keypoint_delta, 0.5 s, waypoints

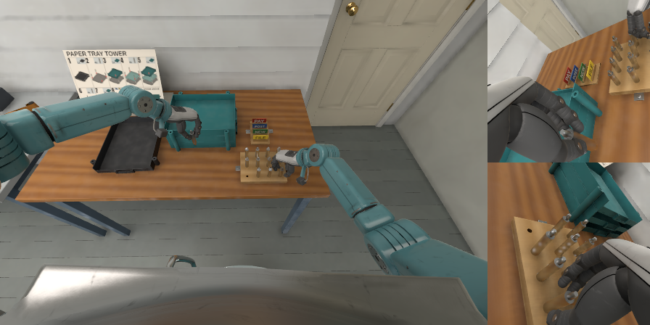R 149 657 402, 0 100 0, -68 0 73, 30, tips 15 24 125, 24 70 125, 6 69 125. L -182 517 465, 0 100 0, -72 0 -69, 8, tips 16 -34 124, 24 -57 125, 7 -58 125. Base. Camera 718, 0 83 56, 100 0 0

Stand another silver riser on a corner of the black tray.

R500500500493500508508500492t500505500i500495500m500495500 L500500500506500505494500494t500496499i500501500m500503499 B500501500
